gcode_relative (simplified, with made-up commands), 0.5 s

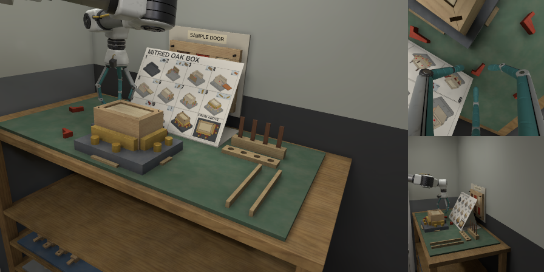R 493 -460 89, 4 1 -100, 58 82 3, 68, tips 0 -40 199, 35 20 199, -35 20 199. Base. Camera -662 -538 456, 90 -20 -39, -19 -98 8

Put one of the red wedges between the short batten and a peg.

G91 G1 X-0.2 Y0.0 Z-12.2 A0.0 B0.0 C0.0 S67.4
